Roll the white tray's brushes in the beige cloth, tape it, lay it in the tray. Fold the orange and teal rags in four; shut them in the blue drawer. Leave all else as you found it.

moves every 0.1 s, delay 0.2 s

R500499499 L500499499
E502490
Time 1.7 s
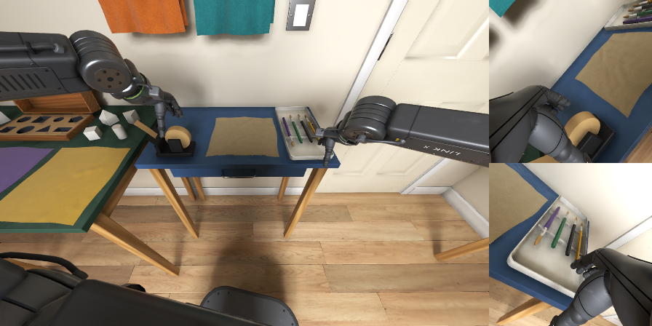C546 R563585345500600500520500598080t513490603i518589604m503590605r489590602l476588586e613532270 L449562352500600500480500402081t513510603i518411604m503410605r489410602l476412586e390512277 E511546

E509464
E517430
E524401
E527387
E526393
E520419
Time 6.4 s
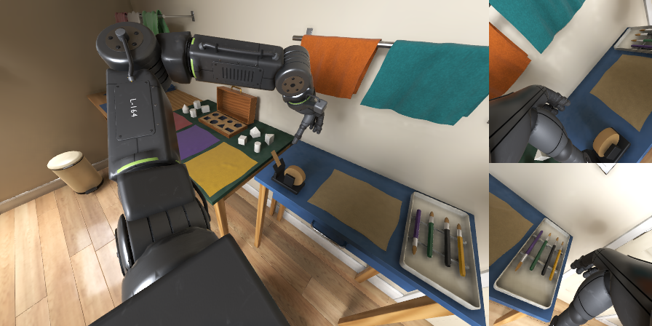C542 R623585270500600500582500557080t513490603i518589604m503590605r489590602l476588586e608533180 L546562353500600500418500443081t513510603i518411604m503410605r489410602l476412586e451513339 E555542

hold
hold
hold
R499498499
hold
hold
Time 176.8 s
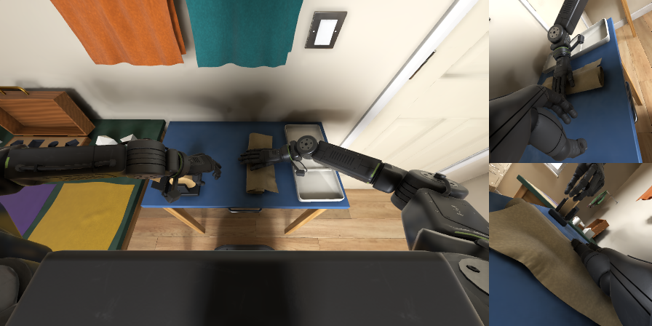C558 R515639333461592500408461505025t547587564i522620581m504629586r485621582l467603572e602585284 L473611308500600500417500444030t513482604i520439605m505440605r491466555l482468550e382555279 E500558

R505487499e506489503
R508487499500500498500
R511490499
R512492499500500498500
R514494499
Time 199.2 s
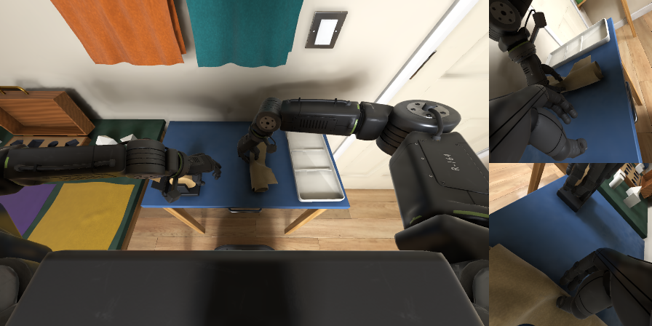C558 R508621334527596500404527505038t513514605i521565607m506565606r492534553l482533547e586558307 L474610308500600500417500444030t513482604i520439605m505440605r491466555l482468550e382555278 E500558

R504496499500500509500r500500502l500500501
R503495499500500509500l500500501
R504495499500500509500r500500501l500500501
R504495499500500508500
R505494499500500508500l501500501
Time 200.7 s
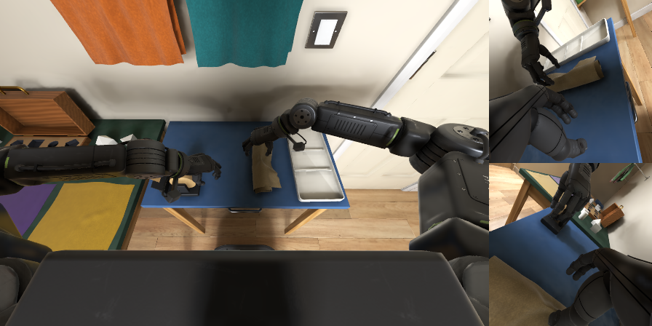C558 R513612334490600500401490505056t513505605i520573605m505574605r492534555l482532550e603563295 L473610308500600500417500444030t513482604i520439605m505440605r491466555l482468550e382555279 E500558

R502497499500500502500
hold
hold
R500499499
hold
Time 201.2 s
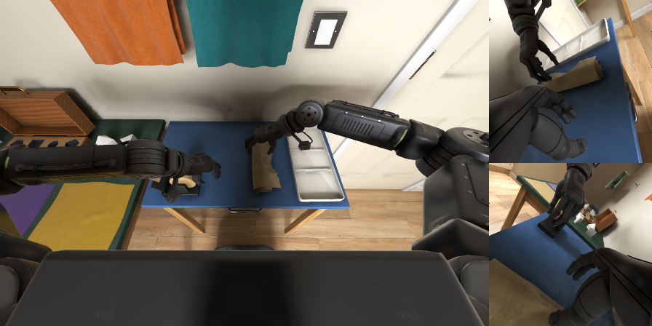C558 R514610334486599500401486505056t513505605i520573605m505574605r492534555l482532550e604563294 L473610308500600500417500444030t513482604i520439605m505440605r491466555l482468550e382555279 E500558

Rt500501500i500498500m500497500 L501500499t500503500i500497500m500496500
R500499500t500503500i500496500m500495500 L504499499500501500500t500505500i500495500m500495500
R501499502500499500500i500495500m500495500 L507499500500503500500
R502500504t500503500i500495500m500495500 L512498502500506501500
R503500506t500503500i500496500m500496500 L516498505500507501500
R504500508500499500500t500503500 L519498506500509501500
R505500508t500503500 L521498506500510500500
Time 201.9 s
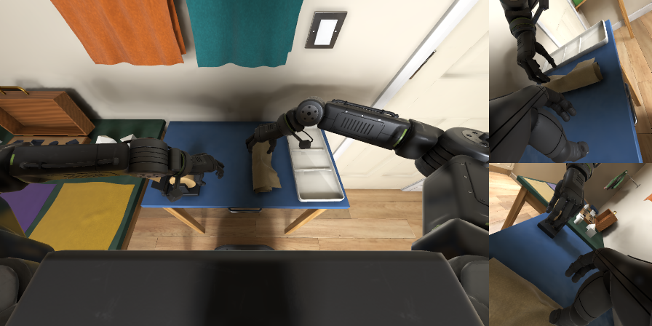C558 R514610335486599500401486504047t513508605i520568605m505568605r492534555l482532550e604563294 L476610309500600500415500448039t513487604i520435605m505435605r491466555l482468550e384555283 E500558

R505500508501499500500t500499500 L523499506500510501500
R505500508501499500500t500509499i499494499m500495499r500500499l501500499 L523499506500510501500
R505500509t500502500i500499500m501500500r500499500l501500500 L524499506500510501500
R505501509500499500500t500508499i500497500m500497500l500500499 L524499506500510501500e524495524
R504501508500499500500t500498500i500503500m500503500r500500501l500501500 L525499506500510501500
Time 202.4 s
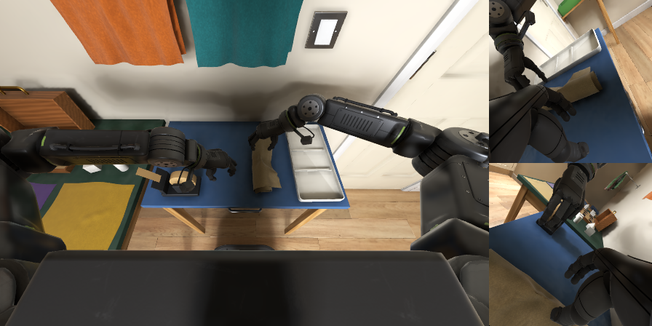C558 R516611339486599500401486503037t513513605i520563605m505563605r492534555l482532550e603564295 L485610311498600500408498460040t513487604i520434605m505435605r491466555l482468550e392555293 E500558

R504501508i500502500m500502500 L525499506500510501500
R504501508 L526499506500510501500
R505501508 L527499505500510502500
R505502508l500499500 L527500505500510502500
R505502508 L527500505500510502500
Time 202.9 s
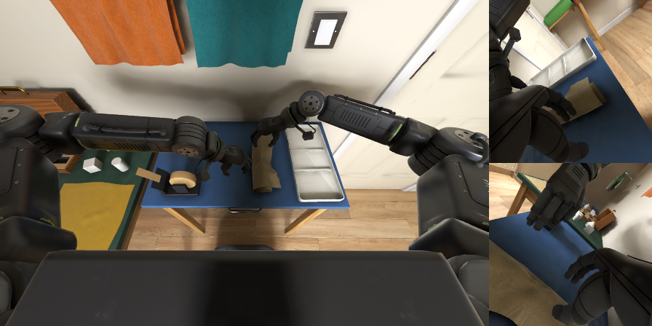C558 R518611343486599500401486502039t513513605i520565605m506566605r492534556l482533550e602565295 L496610314496600500403496475040t513487604i520434605m505435605r491466555l482468550e403553302 E500558

R505503508 L527502504500509502500
R505503507 L527503504500509503500
R504504507e497499503 L526506503500508503500
R504505507 L526507503500508503500
R504506507 L525509503500508503500
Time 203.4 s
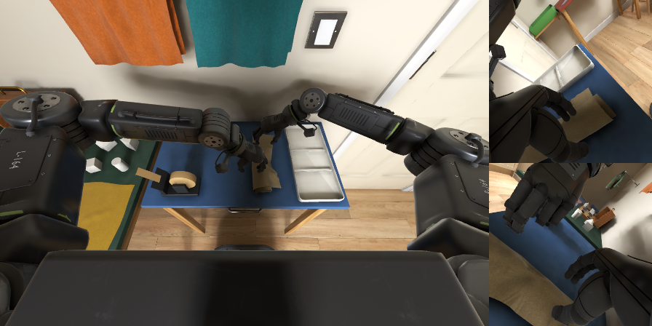C558 R520613347486599500401486502040t513513605i520565605m506566605r492534556l482532550e601565296 L508611317492600500401492489040t513487604i520434605m505435605r491466555l482468550e417553310 E500558

R504508506 L524511503500507503500e533501511
R504511504 L522514502500506503500e528505508
R503514503 L518517502500504502500e525507506
R502518501 L512521500
R501522500 L507524499500501500500
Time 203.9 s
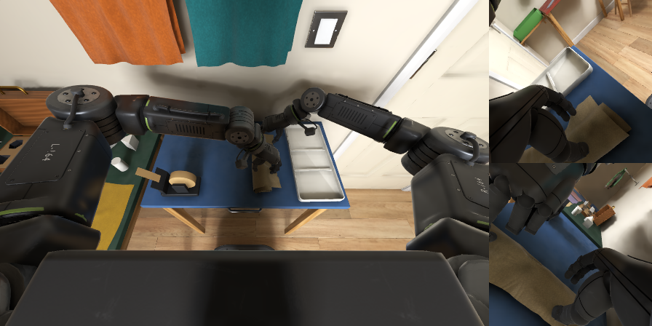C558 R522616349486599500401486502040t513513605i520565605m506566605r492534556l482532550e599566296 L518615318487599500401487500040t513487604i520434605m505435605r491466555l482468550e429555314 E500558

R500521499 L503523499
R500519499 L501520499
R499514499 L500515499
R499509499 L499510499
R499506500
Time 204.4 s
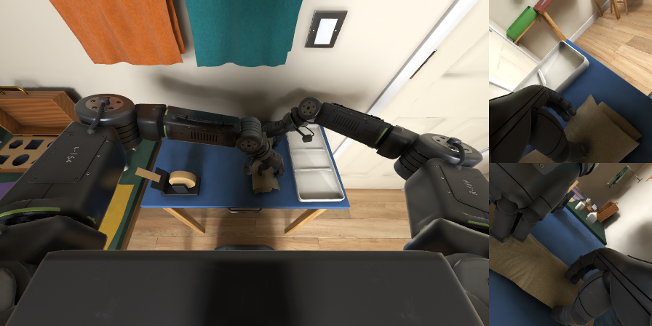C558 R523625350486599500401486502040t513513605i520565605m506566605r492534556l482532550e598571296 L521624319486599500401486501041t513488604i520434605m505435605r491466555l482468550e433560314 E500558

hold
hold
R499500499
Rm499501501 Lt500500501
hold
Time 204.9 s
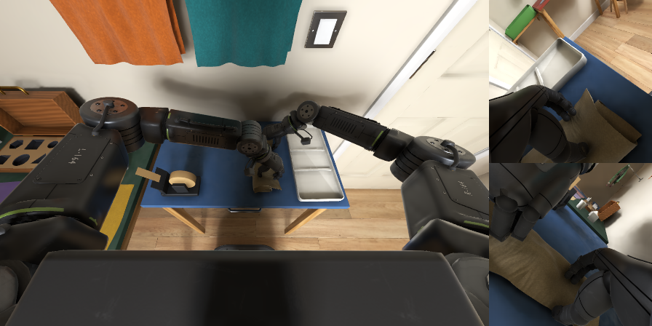C558 R522627350486599500401486502040t513513605i520565605m506565605r492534556l482532550e597572296 L521626319486599500401486501040t513487604i520434605m505435605r491466555l482468550e433561314 E500558

Rt500503500i500498500m500498501 Lt500497500i500503500m500502500
R498500499t500505500i500495500m500495500 L497502499t500495500i500505500m500505500
Rt500505500
R497500499t500505500i500495500m500495500 L496502499t500496500i500505500m500504500
R497499500t500504500i500495500m500495500 L496502499t500496500i500505500m500504500
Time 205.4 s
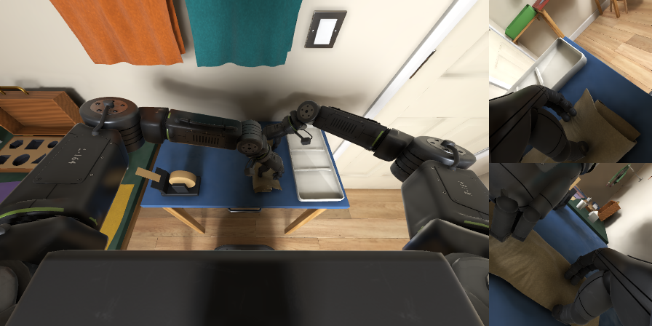C558 R522627350486599500401486502033t513516605i520562605m505562605r492534556l482532550e597571296 L521626319486599500401486501034t513485604i520438605m505438605r491466555l482468550e433561314 E500558

R496499500t500504500i500495500m500495500 L496502499t500496500m500504500
Rt500504500i500495500m500495500 L496501500t500496500i500505500m500504500
R497499499t500505500i500495500m500495500 L495501500t500496500i500505500m500504500
R497499499t500505500i500495500m500495500 Lt500496500i500505500m500504500
R496499499t500505500i500495500m500495500 L496501499t500497500i500505500m500504500
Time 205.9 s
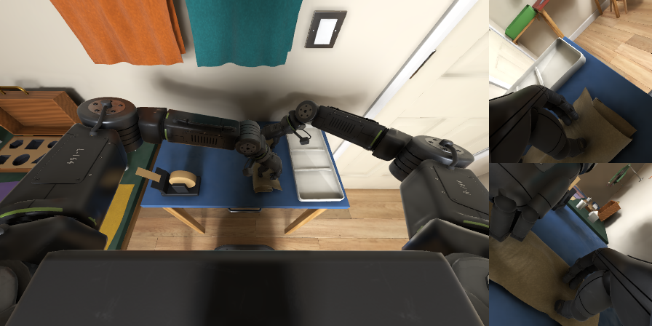C558 R521626350486599500401486502021t513521605i520555605m505555605r492534556l482532550e597571297 L520626319486599500401486501023t513480604i520445605m505444605r491466555l482468550e432560314 E500558

Rt500505500i500495500m500495500 L496501499t499497500i500505500m500504500
R496500499t499505500i500494500m500495500 L496501499t499497500i500505500m500504500
Rt499505500i500494500m500495500 L496501499t499497500i500505500m500504500
R497499499t500505500i500494500m500495500 L496501499t500497501i500505500m500505500
R497499500t500506500i500494500m500495500 L496501499t500497501i500506500m500505500
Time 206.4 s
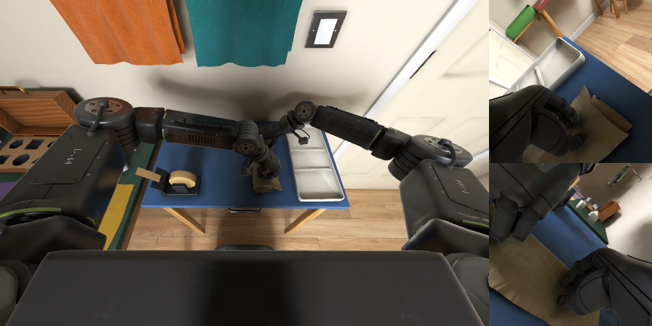C558 R520626350486599500401486502007t513529605i520548606m505548605r492534556l482532550e596571297 L519626319486599500401486501011t513474604i520452605m505450605r491466555l482468550e431560314 E500558

R497499500t500506500i500493499m500494500 L496501499t500497500i500506499m500505500
R497500499t500506500i500494498m500494500 L496501499t499496500i500506498m500505500
R498500499t500507499 Lt500496500m500505500
R498500499t501507498i499497499m500497498r500500499 Lm500505500
Rt501514495i497494498m499495496r500500498l500501498 L498501500t500496501i500502500m500505500
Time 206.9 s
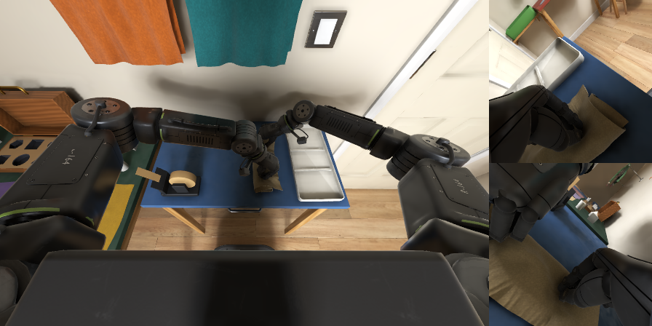C558 R519626350486599500401486502000t512534606i521540605m505541606r492534556l482532550e596571298 L518626319486599500401486501000t513468604i520460605m505456605r491466555l482468550e429560313 E500558

Rt502520491i496491496m499492494r500500497l501500498 Lt500495500
Rt502521491i496490495m499491494 Lt500494499
Rt502519492r500500498l501501498 Lt500493499i499501500m500503499
Rr500500498l501500498 Lt500488496i497504498m499505497r500500499l500500499
Ri496493497m500493496r500500498 Lt501482493i496508497m499508495r500500497l501500498
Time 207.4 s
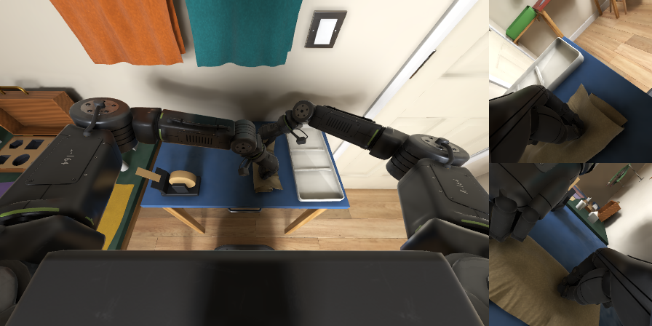C558 R519626350486599500401486502000t513540604i521538604m504539604r492534553l483533548e596572298 L518626319486599500401486501000t513466605i521460605m505461606r491466555l482468550e429560313 E500558

R499500500r500500498l500500498 Lt501478491i496510496m498510494
Rr500500498l500500498 Ll501499498
Ri495492496r500500498 Lt502481492m500508495r500500498l501500498
Rr500500498l500501498 Lr500500498
Rr500501498 Lr500500498l500500498
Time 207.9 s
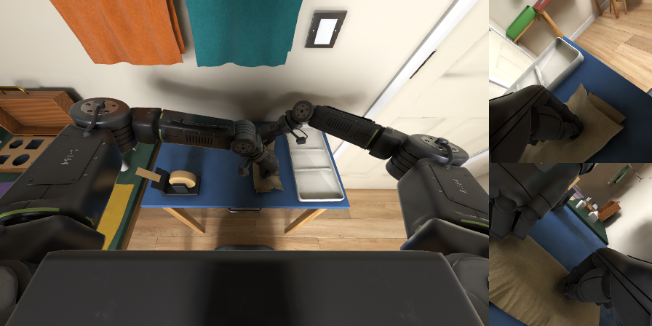C558 R519626350486599500401486502000t514542603i522539605m505538604r492534550l482533545e595572298 L518626319486599500401486501000t513461605i520460605m505463605r491466552l482467547e429560313 E500558

Lt501482492r500500498l500500498
Ri496491496l500501499 Lr500500498
R499500499r499501499 L498501499r500499498l500499498
R497501499 L496501499r500499498
R494502499 L494501498
R491501499r500501499 L491502498r500499499l500499499
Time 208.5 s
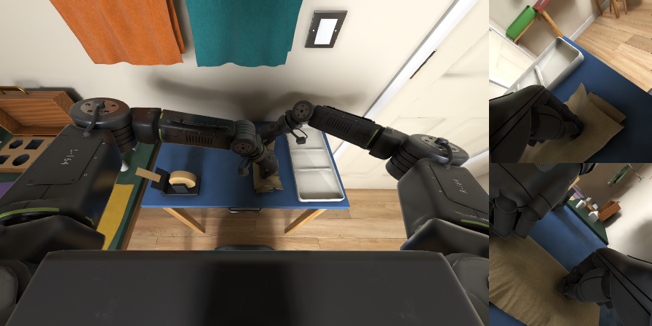C558 R519626350486599500401486502000t514542603i522539604m505538604r492535548l482535543e595572298 L517626319486599500401486501000t514461605i521460605m506462605r492466549l482467544e429560313 E500558

R488501499 L488502499r500499499
R486501499 L485502499
R485501499e490499507 L484501499r500499499l500499500
R485501499 L484501499
R486500499 L485501499
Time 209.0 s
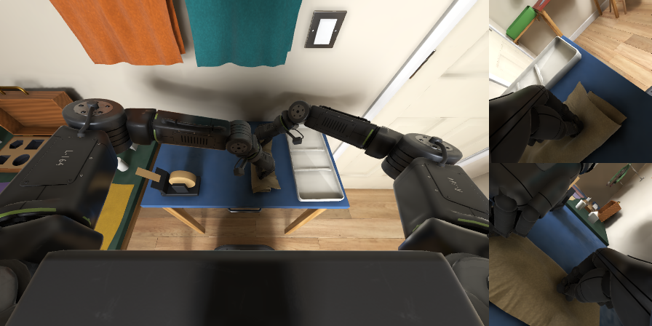C558 R514627350486599500401486502000t514543603i522539604m505537603r491536547l482535543e592572300 L513626319486599500401486501000t513461604i521461605m506462605r492465547l482465543e425560312 E500558

R487500499m500497499 L487501499
R490500500 L489501500
R492500500 L492501500
Ri496493497 L494501499
L496501499
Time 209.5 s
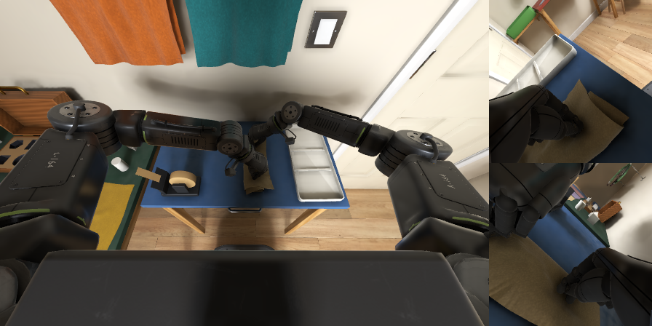C558 R510627350486599500401486502000t512545602i521538604m504533601r491536547l482535543e590572301 L509626319486599500401486501000t513461604i520461605m506462605r492464547l481465543e420560311 E500558

hold
hold
R499495499t502511495 L498496499m498508495
R499489499t502502499i498499499m501505502r500500501l500500501 L498490499t500492496i499501499m499501497r500500501l500500501
R500480499t501485502i500511502m501516504r500499505l500499503 L498481499t500509500i500490501m500488500r500501503l501502504
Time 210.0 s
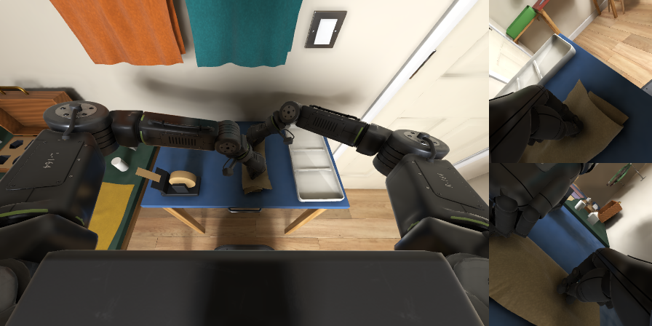C558 R509627350486599500401486502000t512545602i521538604m504533601r491536547l482535543e589572302 L508626319486599500401486501000t513461604i520461605m506462605r492464547l481465543e420560310 E500558

R500474498t501477502i499521501m501527504r500497506l501498506 L498474499t499521500i501481501m501478500r500503506e497483501
R501473496t500474502m501523504r500499506l500499504 L496468499t499523501i500482500m500482501r500502507l501502506
R502476496t499475503i499516499 L494466498i500486500m500485501l500501504
R503481495500499501500i499508499m501509500r500501503l500500501 L488467498500500498500t500508500i499493500
R504485495500499502500m500505500r500500502l500500501 L482469498500500496500
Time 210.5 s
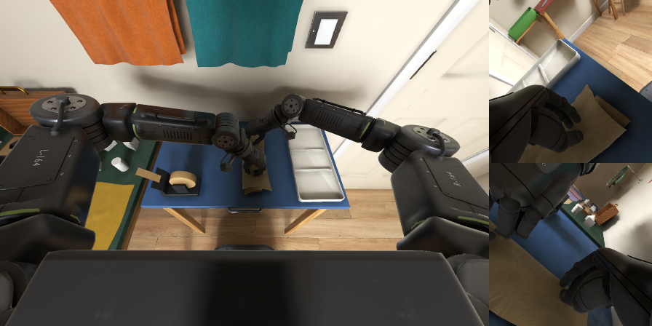C558 R509617350486599500401486502023t513521604i520558605m505557605r492534554l482533548e592567302 L506616319486599500401486501026t512480605i521441606m506442605r492467554l482467549e417553310 E500558

R505488493500500503500i500502500 L477472498500500495500
R506491493500500504500l500500501 L474473498500500494500
R506492492500500504500 L472476497500500494500
R506493493500500505500 L471477497499500493500
R506493492500500505500l501500501 L469479497499500493500
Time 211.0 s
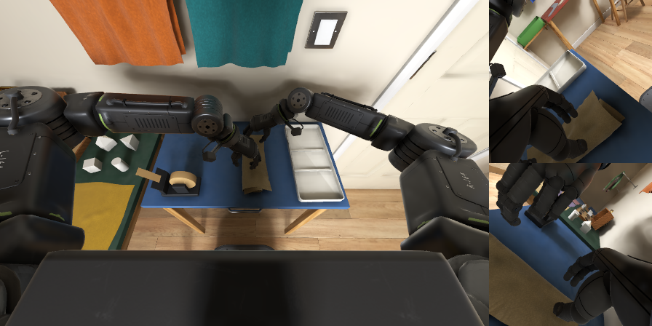C558 R511613348482598500402482501032t513517604i520562605m505562605r492534556l482533549e596567299 L498604318493600501400493501032t513483604i520439606m506438606r492466555l482467550e405549304 E500558

R506494492500500505500 L468480497499500492500
R507495492500500504500 L467482497500500492500
R507495492500500505500 L467483497500500492500
R508495492500500505500 L467485497500500493500e473500468
R507495491500500505500 L466486497500500493500e475497467
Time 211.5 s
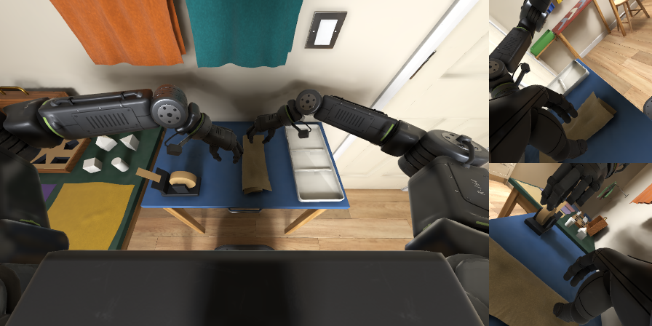C558 R514610345476597501403476501032t513516604i520562605m505562605r492534556l482533550e601568295 L485595318505600500400505501032t513483604i520439606m506438606r492466555l482467550e390549291 E500558

R508495492500500505500e510500491 L466488496500500493500e476499464
R507494492500500505500 L465489496500500493500
R508495492500500505500 L464491495500500493500
R507495492500500505500 L464492495501500493500
R508496492500500505500 L464493494502500493500
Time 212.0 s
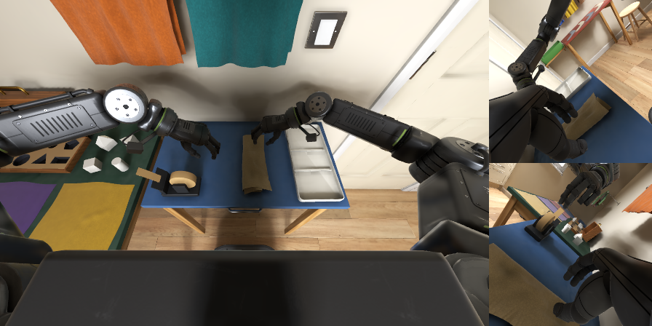C558 R517608342468595501405468501032t513516604i520562605m505562605r492534556l482533550e605568291 L471590317516599501401516501032t513483604i520439606m506438606r492466555l482467550e379549275 E500558

R508495492500500505500 L465493493503499494500
R508496492500500505500 L465493493504499494500
R508496492500499505500 L465494493504499494500
R508496493500500506500 L464495493504499494500
R508497492500500506500 L464496493504499494500
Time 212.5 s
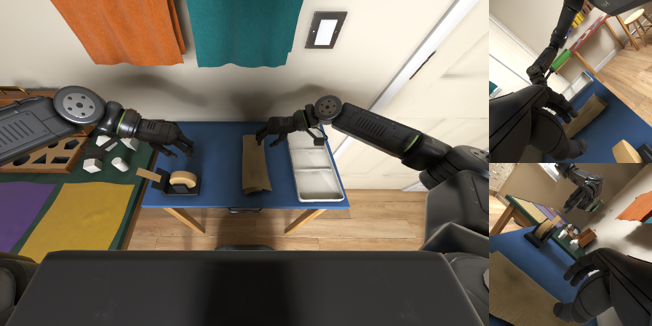C558 R520606338460592501408460501032t513516604i520562605m505562605r492534556l482533550e609569286 L454586314527596506404527501032t513483604i520439606m506438606r492466555l482467550e373549258 E500558

R508496492500500506500 L464496492505498494500
R509496491500500506500 L464496492505498493500
R509496491500500507500 L464497492506498493500
R510496490500500508500 L464498492505498493500
R511496489500499510500 L465503492505498493500
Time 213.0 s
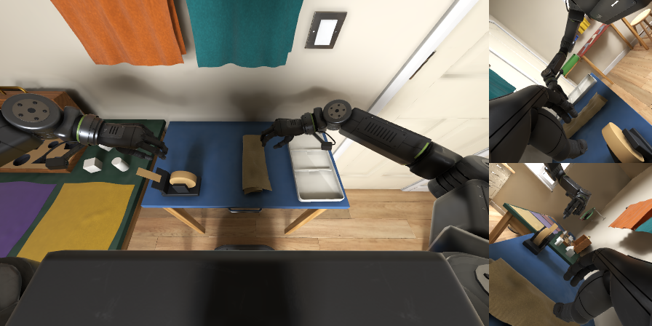C558 R523604335453588501412453501032t513516604i520562605m505562605r492534556l482533550e613571281 L440585312536593512407536501032t513483604i520439606m506438606r492466555l482467550e371546242 E500558

R512495489500499512500e505505489 L466508493505498493500e501501478
R513495489500500513500e508506483 L470515493505498493500
R512496489500500513500 L473520494505498494500
R511497489500500512500 L479522495504498495500
R509497491500500511500 L484521495503498497500
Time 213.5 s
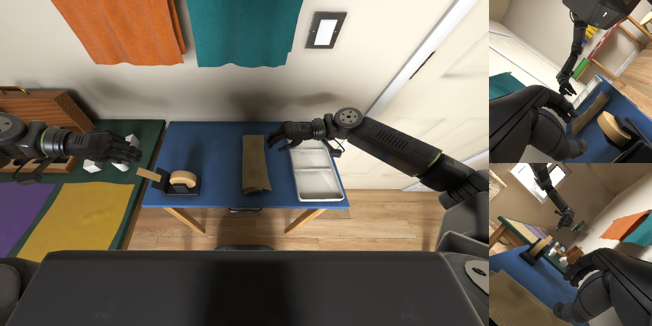C558 R528602331438579501421438501032t513517604i520562605m505562605r492534556l482533550e616573274 L424589310546586522412547501032t513483604i520439606m506438606r492466555l482467550e371546232 E500558

R507498494500500508500e500511490 L490516496502499498500
R504499496500500505500e499510493 L494511497501499499500
R502499497500500503500 L497506499
L499502499
hold
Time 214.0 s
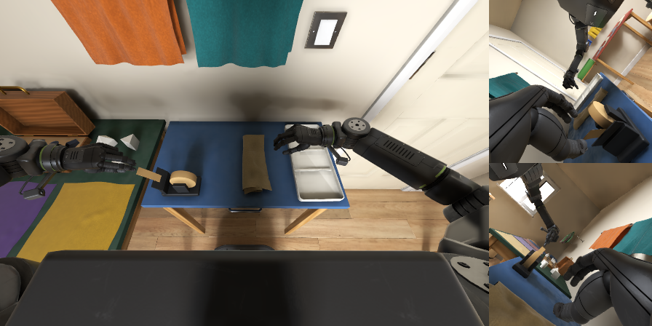C558 R530601329430571501429430501032t513517604i520562605m505562605r492534556l482533550e617577269 L419595309549584525413550501032t513483604i520439606m506438606r492466555l482467550e371546231 E500558

hold
hold
hold
R501500499 L501499499
L502499499
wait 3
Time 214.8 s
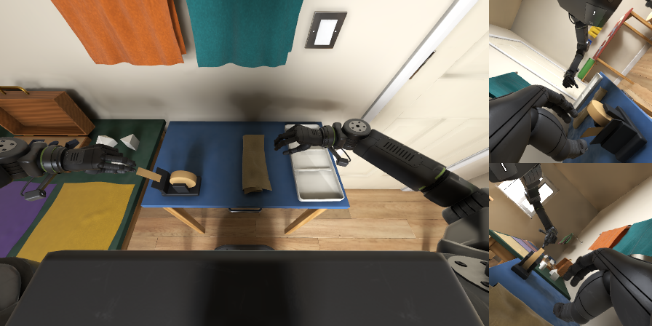C558 R530601328429571501429429501032t513517604i520562605m505562605r492534556l482533550e617577269 L420595309548584525413550501032t513483604i520439606m506438606r492466555l482467550e371546231 E500558

L502502500
L504505501
L507510502
L509512502
L509513502
L508511502
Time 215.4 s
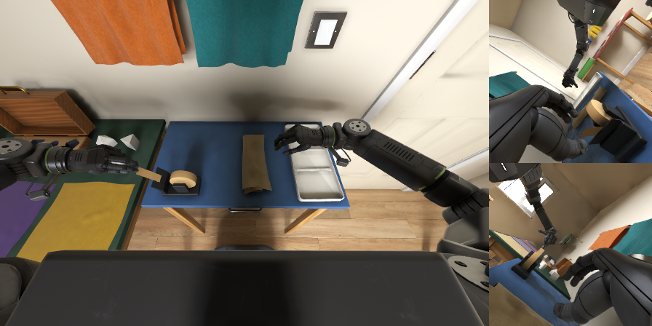C558 R530601328429571501429429501032t513517604i520562605m505562605r492534556l482533550e617577269 L421598309549584525413550501032t513483604i520439606m506438606r492466555l482467550e371547233 E500558

L506509502
L505506501
hold
hold
hold
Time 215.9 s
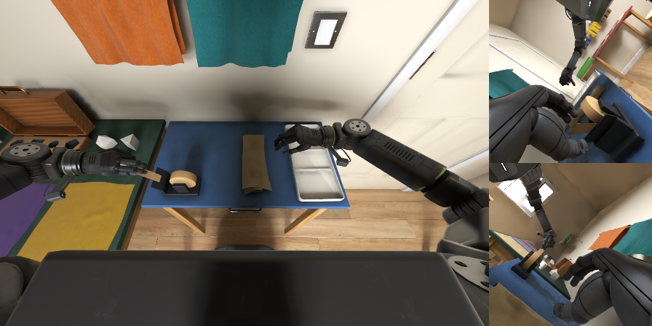C558 R530601328429571501429429501032t513517604i520562605m505562605r492534556l482533550e617577269 L424602310549584525413550501032t513483604i520439606m506438606r492466555l482467550e371547236 E500558

Lt500496500i500504500m500504500
Lt500494500i500507500m500506500
hold
Lt500495500i500507500m500506500
Lt500496500i500507500m500506500
Lt500496500i500507499m500506499
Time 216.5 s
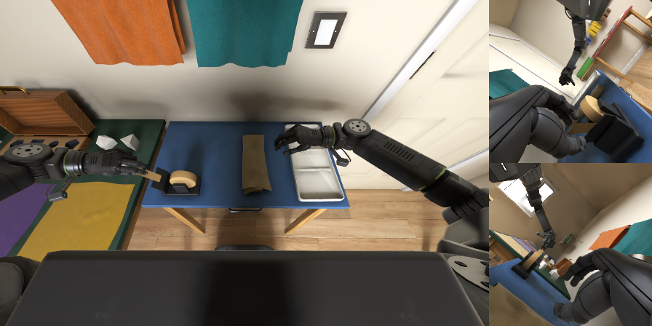C558 R530601328429571501429429501032t513517604i520562605m505562605r492534556l482533550e617577269 L424602310549584525413550501021t513478604i520445606m506444606r492466555l482467550e371547236 E500558

Lt500496500i500507499m500506499
Lt500496500i500507500m500506500
Lt500496500
Lt500495500i499505500m500505500
Lt500495500m500505500
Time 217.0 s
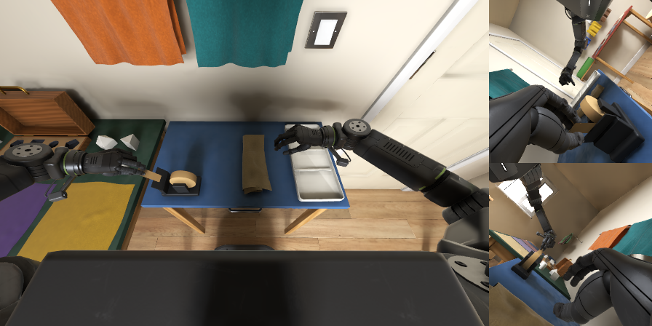C558 R530601328429571501429429501032t513517604i520562605m505562605r492534556l482533550e617577269 L424602310549584525413550501006t513472605i521455606m506453605r492466555l482467550e371547236 E500558

Lt500495500i500505499m500506500
Lt500495500m500506500
Lt500494500i500503499
Lt500492499
Lt500491497i498502499m499506497
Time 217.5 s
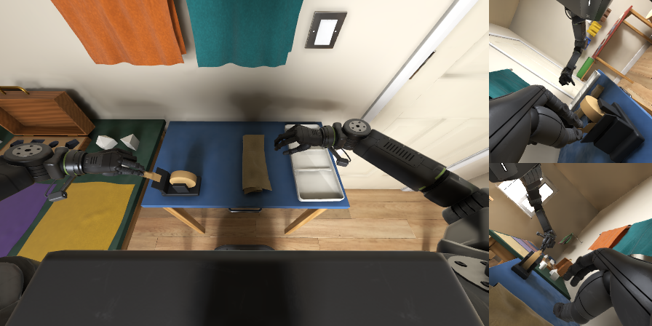C558 R530601328429571501429429501032t513517604i520562605m505562605r492534556l482533550e617577269 L424602310549584525413550501000t513468606i521460605m506459607r492466555l482467550e371547236 E500558

Lt501483494i497507497m498510495r500500498l501500499
Lt502475489i496511495m497513492l501500498
Lt502474489i496512495m497513492r500500497
Ll501500498
Lr500500498l501500498
Lr500500498
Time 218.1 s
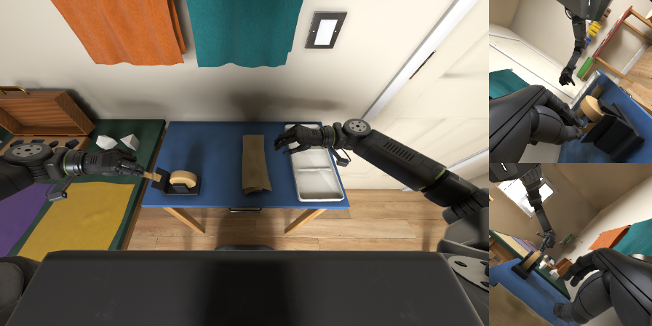C558 R530601328429571501429429501032t513517604i520562605m505562605r492534556l482533550e617577269 L424602310549584525413550501000t511467606i518459605m505460607r492466552l483467548e371547236 E500558

Lr500500498l500500498
Lr500500498l500500498
Lr500500498
Lr500499498l500499498
hold
L501499499500500501500
L502497499500500502500r499499499l500499499
L504495499501500503500
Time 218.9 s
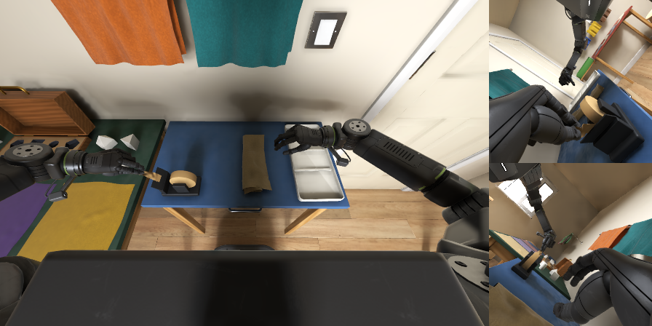C558 R530601328429571501429429501032t513517604i520562605m505562605r492534556l482533550e617577269 L424602310548584525413550501000t510467605i516459605m505460606r492466548l482466544e371547236 E500558

L505493500501500504500
L507490500501500505500r500499499l500499500
L508487500500500506500
L507484499500500505500
L506482498500500504500
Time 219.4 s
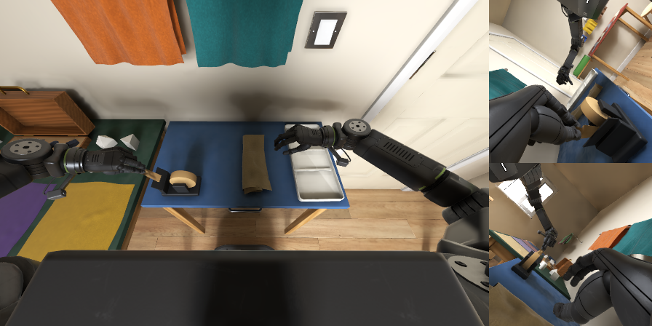C558 R530601328429571501429429501032t513517604i520562605m505562605r492534556l482533550e617577269 L426600310543587525410544501000t510467605i516459605m505460607r491464547l482465543e371547235 E500558

L506482498
L505483498500500499500
L505485499500500497500
L503488499500500496500
L502492500
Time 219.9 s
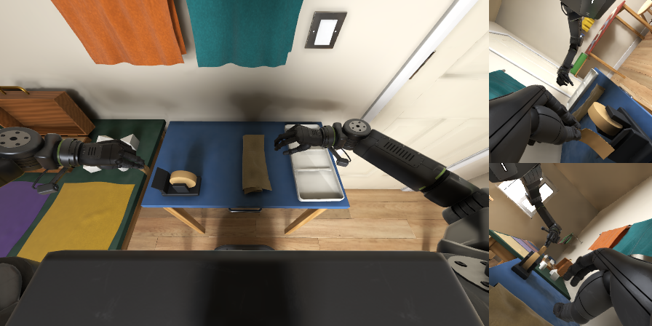C558 R530601328429571501429429501032t513517604i520562605m505562605r492534556l482533550e617577269 L429592310542587525410543501000t510467605i516459605m505460606r491464547l482465543e371546233 E500558

L501495499500500498500
L501498499500500498500
R501499499
hold
hold
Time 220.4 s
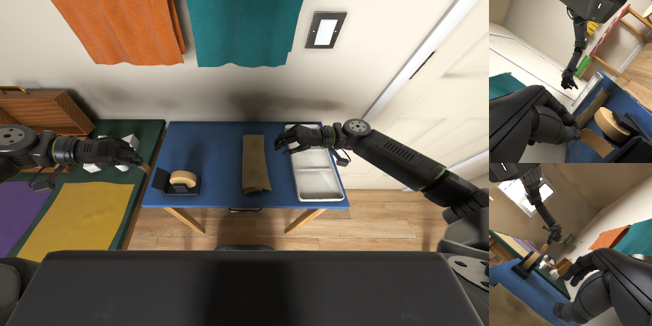C558 R530601328429571501429429501032t513517604i520562605m505562605r492534556l482533550e617577269 L429591310545586525411546501000t510467605i516459605m505460606r491464547l482465543e371546233 E500558

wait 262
R500497499 L500497499
R500491499e499492501 L500490499e500492500
R500482499e499483501 L500481499e500483500
R501473499e500475501 L501473499e500475500
R501470499e500474501 L501470499e500474500
